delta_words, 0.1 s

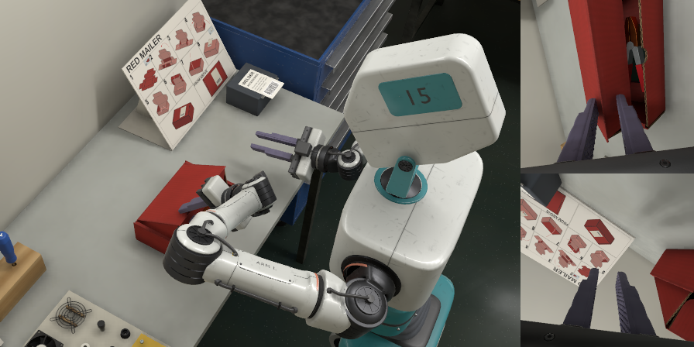R 73 1350 1197, -86 22 45, -34 41 -85, 25. L -92 1342 952, -60 74 31, 66 67 -34, 27. Base. Camera 1477, 4 78 63, 100 -6 0

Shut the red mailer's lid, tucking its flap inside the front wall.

R right 12 down 2 away 33 tipaway 8 ccw 2 tipright 4 L right 4 down 15 near 1 tipaway 0 close 1 B500500500
